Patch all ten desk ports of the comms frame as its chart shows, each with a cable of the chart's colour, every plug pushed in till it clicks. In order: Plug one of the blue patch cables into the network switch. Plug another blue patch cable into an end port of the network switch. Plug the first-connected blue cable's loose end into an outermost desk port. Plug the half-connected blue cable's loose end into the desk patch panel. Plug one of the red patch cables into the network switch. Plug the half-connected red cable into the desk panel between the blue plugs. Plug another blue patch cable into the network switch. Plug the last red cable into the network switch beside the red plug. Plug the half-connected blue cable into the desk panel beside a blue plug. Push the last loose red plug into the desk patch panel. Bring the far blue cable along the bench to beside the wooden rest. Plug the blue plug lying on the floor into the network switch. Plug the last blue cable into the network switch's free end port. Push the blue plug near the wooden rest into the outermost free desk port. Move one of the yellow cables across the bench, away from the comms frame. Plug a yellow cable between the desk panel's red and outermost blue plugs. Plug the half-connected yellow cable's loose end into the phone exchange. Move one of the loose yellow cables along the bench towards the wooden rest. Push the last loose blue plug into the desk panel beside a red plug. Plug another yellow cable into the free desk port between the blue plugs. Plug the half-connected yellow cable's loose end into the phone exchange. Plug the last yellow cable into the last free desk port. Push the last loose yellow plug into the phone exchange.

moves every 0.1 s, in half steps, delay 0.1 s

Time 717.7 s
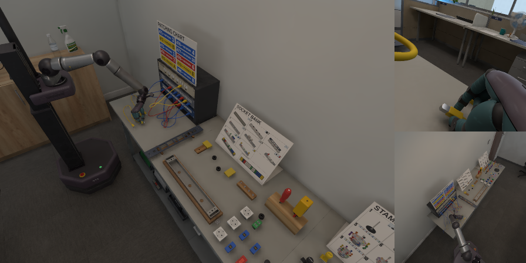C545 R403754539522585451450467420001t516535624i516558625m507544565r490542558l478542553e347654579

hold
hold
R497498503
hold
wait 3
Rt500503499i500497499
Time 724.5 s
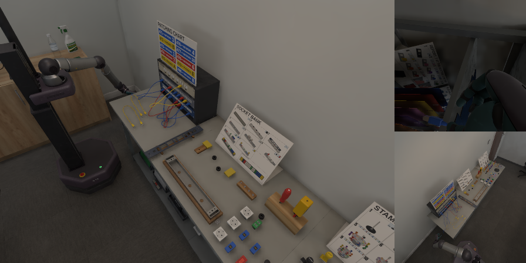C545 R361802656532561427591500541015t515526624i515567625m506544574r490540566l478539559e311691638

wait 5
R501504489500492500500
R503508480502484499500
R504514470502476499500
R503518466502472501500
R502520464502470501500
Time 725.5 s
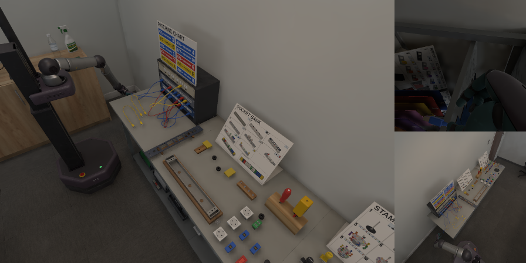C545 R362803654538561431588499547015t515526624i515567625m506544574r490540566l478539559e312689638

R503520466502472501500
R503518468502476501500
R502514472502478499500
R502510479502482499500
R501508483502486499500
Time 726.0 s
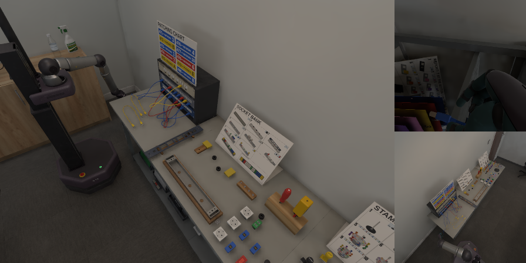C545 R363808648550562440577499564015t515526624i515567625m506544574r490540566l478539559e313688638

hold
R500502494
hold
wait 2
Re495498506
R499496498e498498507
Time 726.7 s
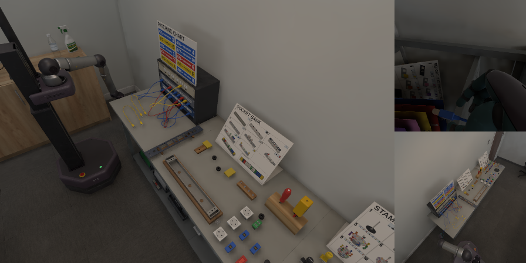C545 R363809646554563444573499569015t515526624i515567625m506544574r490540566l478539559e313688637

Re500498508
Re504496505
Re504498505
Re506498505
Re506500505
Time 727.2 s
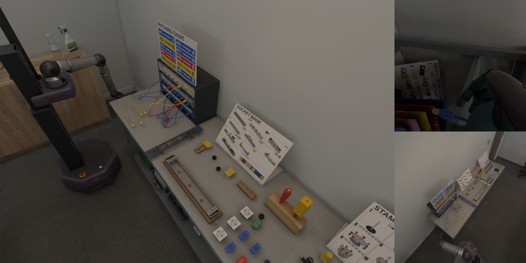C545 R363809646554563444573499569015t515526624i515567625m506544574r490540566l478539559e313687639

Re506500505
Re505498503
Re504498501
Re502500501
Re502502501
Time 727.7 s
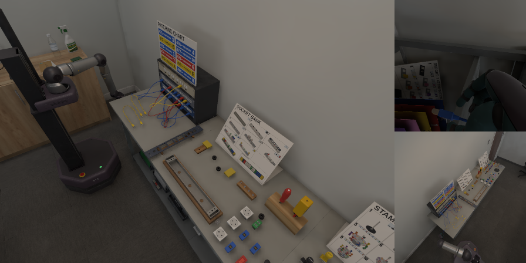C545 R363809646554563444573499569015t515526624i515567625m506544574r490540566l478539559e314687640

Re499502498
R499500498e499500498
Re501504498
Re499504498
hold
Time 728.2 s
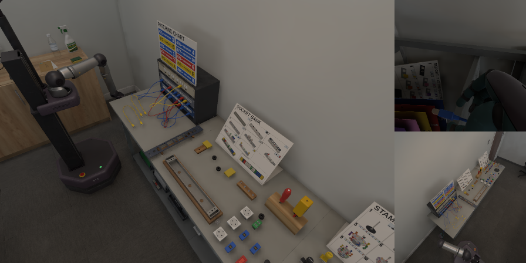C545 R363809646554563444573499569015t515526624i515567625m506544574r490540566l478539559e314687640

Re501502498
hold
hold
hold
hold
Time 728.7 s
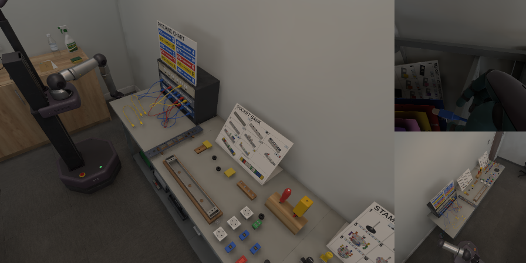C545 R363809646554563444573499569015t515526624i515567625m506544574r490540566l478539559e314687639

R501498502500508500500
R504498505501518502500
R505496511501528502500
R508494514501536502500
R508494514499540502500
R510494514499542502500
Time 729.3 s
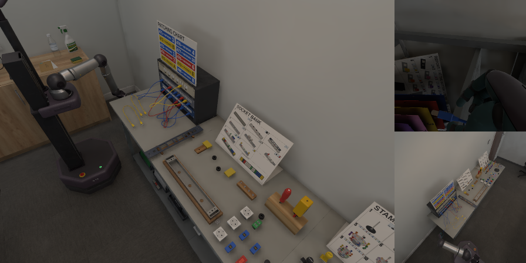C545 R364808647545563437582499558015t515526624i515567625m506544574r490540566l478539559e315688639

R512494511499544502500
R512496511501544502500
R512496507501544502500
R512496507501542502500
R512498505501542502500
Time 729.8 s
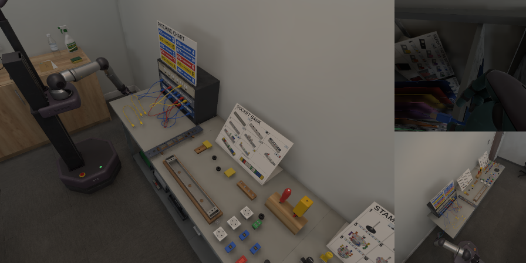C545 R365808650522563426596501529015t515526624i515567625m506544574r490540566l478539559e317694637

R513498502501542502500
R515500500501542502500
R514500498499540502500
R513500496499538502500
R512500497501534502500
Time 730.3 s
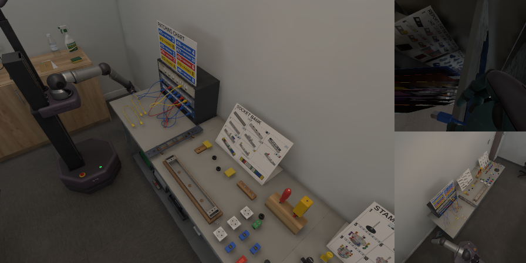C545 R367808650497564423600503498015t515526624i515567625m506544574r490540566l478539559e319705635

R512500497501528502500
R509500495501522502500
R507500496501518502500
R505498496500514500500
hold
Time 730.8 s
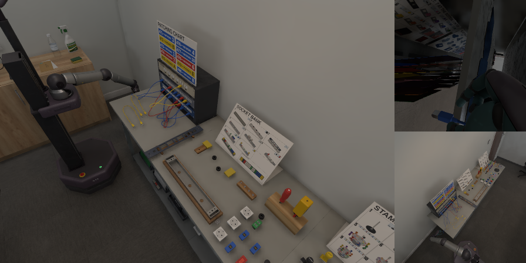C545 R369808650479563425597504477015t515526624i515567625m506544574r490540566l478539559e318716633

R499498498500504500500
hold
hold
hold
R497508484501500498500
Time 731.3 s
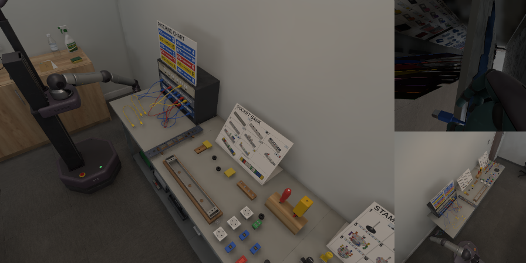C545 R369808650476563426596504473015t515526624i515567625m506544574r490540566l478539559e317719633

R492516473503500495500
R490522465502500493500
R490522467
R493518475
R494512481
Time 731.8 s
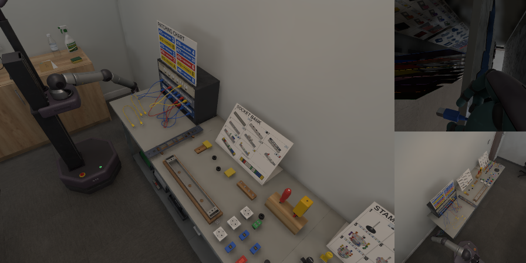C545 R368812645478565427596502473015t515526624i515567625m506544574r490540566l478539559e319716632

R497506488
R498502494
hold
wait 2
Rt500505500i500496500
R499498496
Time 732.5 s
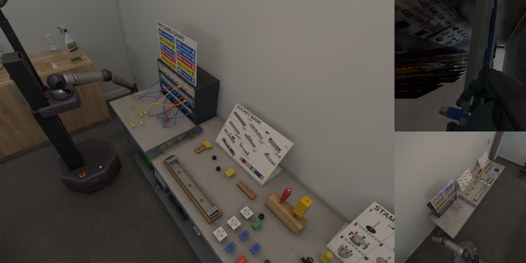C545 R367813643478565427596502473015t515526624i515567625m506544574r490540566l478539559e320715631

Rt500505500i500496500
Rt499504500i500496500
Rt499504500i500496500
Rt500504500i501495500
Rt500505500i500495500
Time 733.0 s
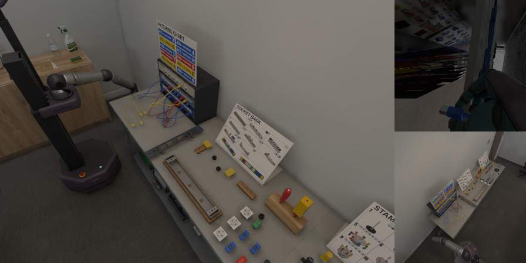C545 R367813643478565427596502473005t515533625i515561625m506544574r490540566l478539559e320715631

Rt501504499i501496499
Rt501510497i501491497m500500498r500500498l501500498
Rt502515494i503486494m500500497r500500497
Ri502487495m500500497r500500497l501501497
Rt502516495i503485495m500500497r500500497
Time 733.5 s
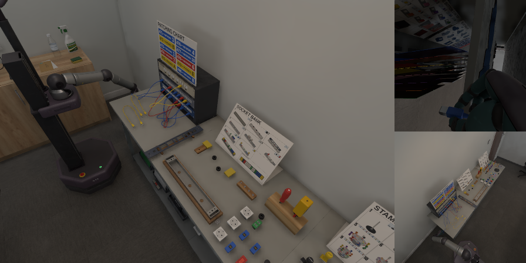C545 R367813643478565427596502473002t515535625i516559625m506544572r490540564l479539558e320715631

Rt502516495i502486495m500500497r500500497l501500498
Rm500500497r500500497l500500498
Rm500500497r500500497l500500498
hold
Rm500500497r500501497l500501498
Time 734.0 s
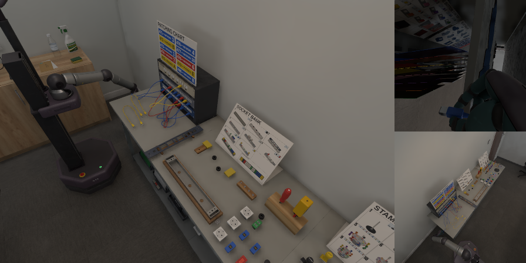C545 R367813643478565427596502473002t515535624i516559625m506544567r490540559l479540554e320715631

hold
R499494504504500499500m500500497l500501498
R498486515509500495500
R498472530519502492500m500501498r500501499l500501499
R498460544526504488500
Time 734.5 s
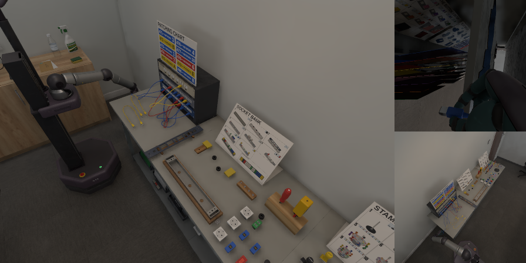C545 R367812645479567429596501473002t515535624i516559625m507544563r490541557l478541551e321714631

R498448551532506487500
R498440551537508483500r499502499e511408501
R499432546539508482500
R502428541541508482500
R501426537541508484500
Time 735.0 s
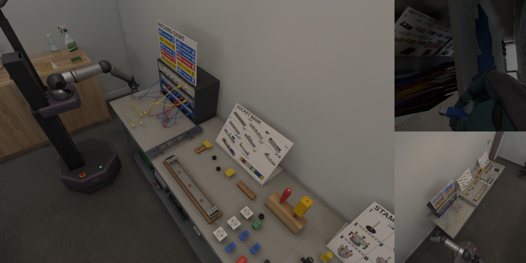C545 R367800657486586451595497468002t515535624i516559625m507545563r490543556l478542551e324692631

R502426537541508484500
R501426533541508484500
R502424529541508482500
R502422522541508482500
R503420516541508482500
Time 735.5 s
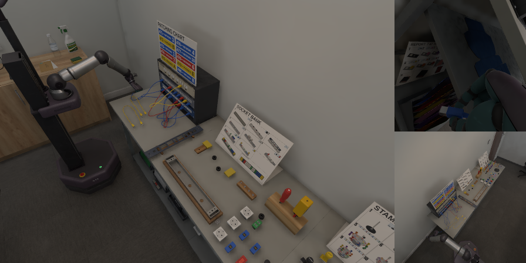C545 R368786665495597477592495462002t515535624i516559625m507545563r490543556l478542551e325675626

R505420509539508482500
R505418503539508484500
R506416498539508484500
R506414492541508484500
R508412485541508482500
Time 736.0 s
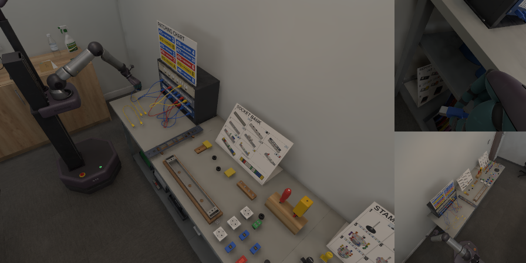C545 R370769668507600506589496455002t515535624i516559625m507545563r490543556l478542551e323656618

R510410478541508482500
R514406471538510481500
R518402463536514481500
R524400453532520482500
R532400445529524485500
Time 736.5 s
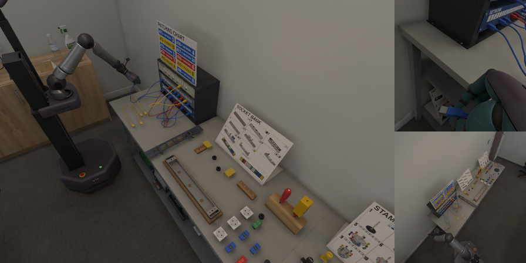C545 R373749664523592533585498448002t515535624i516559625m507545563r490543556l478542551e316638607

R537406435523528487500
R542410429516530489500
R545416424510532493500
R546420424507534494500
R548426421505534496500
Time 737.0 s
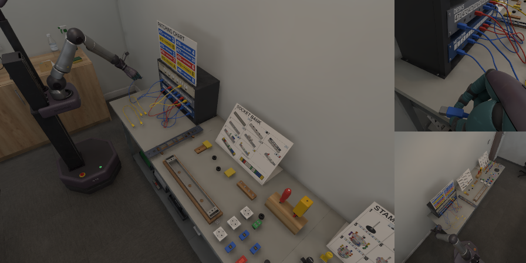C545 R382729650538584539572500430002t515535624i516559625m507545563r490543556l478542551e309626595

R548430421503536497500
R545434424501534498500
R542438431501530498500
R536446439501526498500
R533454449501522498500
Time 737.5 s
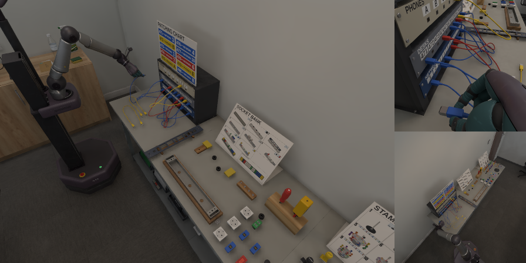C545 R393714634549582530553500415002t515535624i516559625m507545563r490543556l478542551e305621588

R527462457501520498500
R521468465501516498500
R514478475500512500500
R506488486500506500500
hold
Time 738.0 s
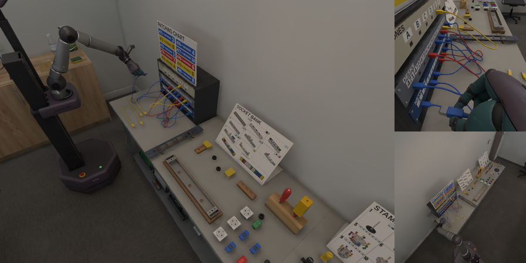C545 R398707626553581524541500409002t515535624i516559625m507545563r490543556l478542551e304620586

hold
R499498498
hold
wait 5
R510498485
R525496470
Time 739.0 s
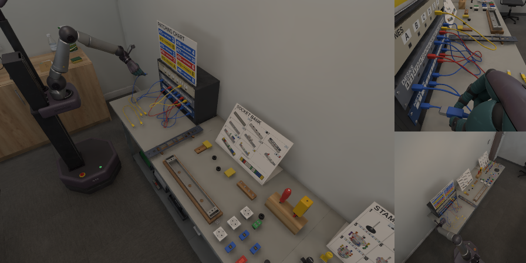C545 R398707626553581524541500409002t515535624i516559625m507545563r490543556l478542551e304620585

R544494450500502500500
R555494438
R564494427
R569492422500502500500
R572490418
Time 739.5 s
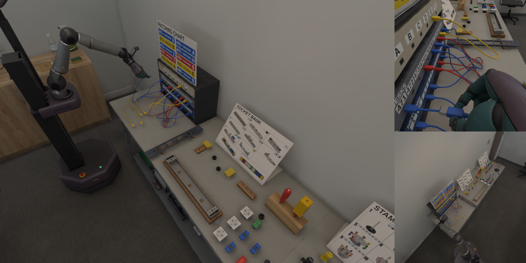C545 R409706615553581524540500409002t515535624i516559625m507545563r490543556l478542551e306621582

R572494418500504500500
R575500422499502498500
R575508430499500496500
R569528459498492494500
R557546489496488493500
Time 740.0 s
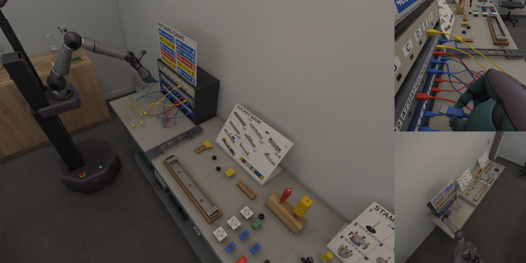C545 R425707598554581523539499408002t515535624i516559625m507545563r490543556l478542551e313625577

R544556516496486493500
R536554529496488493500
R530542531496490495500
R526532526
R523520520
